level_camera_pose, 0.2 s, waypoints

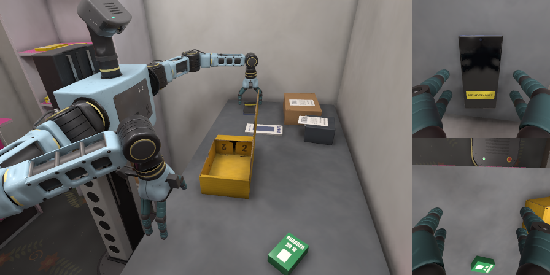R -124 428 421, 6 98 20, 29 -21 94, 112, tips 19 -66 131, 19 66 131, -19 66 131, -19 -66 131. L 207 513 1261, 0 100 0, -99 0 15, 95, tips 19 56 131, 19 -56 131, -19 -56 131, -19 56 131. Base. Camera 1342, -4 50 87, 100 7 0
R469607355506598520529479594112t500500500i500500500m500500500r500500500 L552628565500600500401500515095t500500500i500500500m500500500r500500500 B500500500

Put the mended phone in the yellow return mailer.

R469607355506598519529480594112i500499500 L552630566500600500401500516095t500501500m500498500r500501500
